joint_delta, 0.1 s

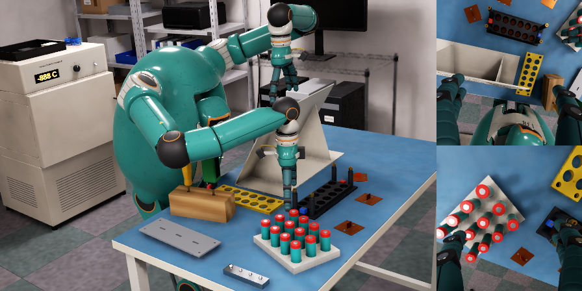R joints 70 54 -46 96 -101 102 121, 491 -218 130, -1 1 -100, -36 93 1, 126, tips 0 -75 146, 12 74 147, -12 74 147. L joints 113 47 -63 105 -68 101 -2, 369 38 330, 0 0 -100, 0 -100 0, 126, tips 0 75 145, 12 -74 147, -12 -74 147. Torso joints 472. Base. Camera 1053 -1454 793, -50 79 -35, 86 50 -8

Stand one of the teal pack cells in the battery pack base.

R507490493500492502501500t500500500i500500500m500500500
